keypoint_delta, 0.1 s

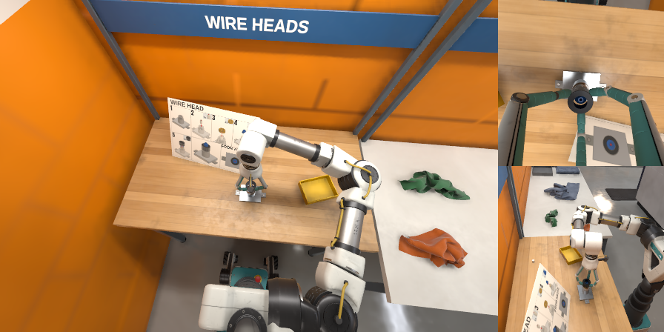R 5 802 325, 0 100 -1, -86 0 52, 39, tips 0 -26 198, 22 10 199, -24 14 199. Base. Head 5 62. Camera 904, 0 89 47, 100 0 0

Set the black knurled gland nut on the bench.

R510477506482500502517500499t500520494i476488491m525481490 B500500500
